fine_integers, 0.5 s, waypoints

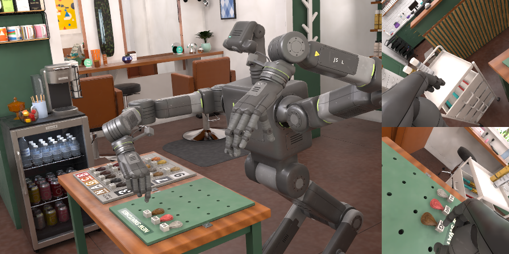R 540 30 914, 0 1 -100, 1 100 1, 20, tips 15 22 124, 16 71 125, 7 43 74, -10 40 66, -22 39 59. L 441 434 1148, 0 0 -100, -100 0 0, 96, tips 15 12 123, 21 -106 124, 4 -106 125, -13 -107 122, -28 -104 102. Base. Camera 1007 1127 1430, -50 -83 -26, -84 53 -8
53993,2966,91408,-97,-31386,-116,1982,1515,2242,12428,1557,7112,12511,665,4335,7412,-999,4005,6575,-2155,3868,5921,44067,43435,114793,22208,-22185,11,9600,1502,1196,12309,2112,-10563,12425,401,-10617,12530,-1257,-10692,12153,-2816,-10435,10223,0,0,0

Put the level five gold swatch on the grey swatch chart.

54815,6413,90559,-77,-31451,1,1945,1512,2239,12424,1556,7106,12508,663,4350,7355,-1001,4009,6591,-2157,3901,5962,44037,43333,114841,22208,-22191,5,9600,1501,1195,12309,2112,-10563,12425,401,-10617,12531,-1257,-10692,12153,-2816,-10435,10223,-1,5,1
